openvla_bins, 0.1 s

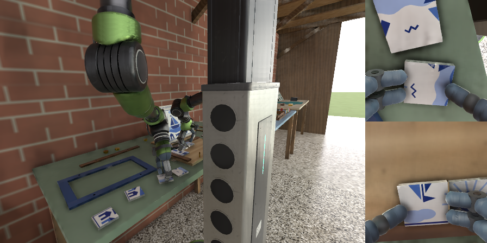R 31 133 971, 4 98 21, -66 18 -73, 42, tips 0 -29 129, 12 30 131, -12 30 131. L -71 223 654, 3 98 20, 35 18 -92, 42, tips 0 29 129, 12 -30 131, -12 -30 131. Base. Camera 358, -3 -98 -21

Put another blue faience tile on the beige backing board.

127 128 128 128 128 128 56 128 128 128 128 128 128 128 128 128 128 128 128 128 128 128 55 128 128 128 128 128 128 128 128 128 128 128 128
